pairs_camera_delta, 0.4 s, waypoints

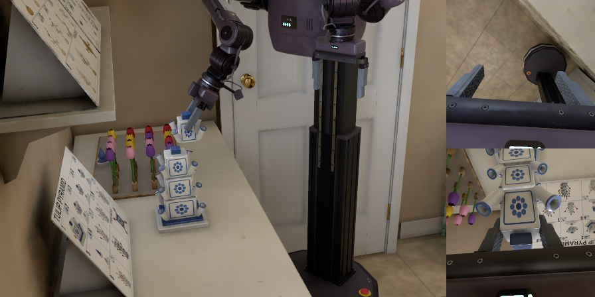R -103 -74 1550, -51 83 23, 20 38 -90, 50. L 281 -147 1316, 5 92 40, -74 -24 63, 110. Base. Camera 852, -5 -92 -40

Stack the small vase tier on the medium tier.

R: position x=+1 y=+5 z=+1 rotation rx=-0.2 ry=-0.1 rz=+0.1 grip=-8 | L: position x=+1 y=+0 z=+0 | base forward=+0 left=+0 turn_left=+0.0
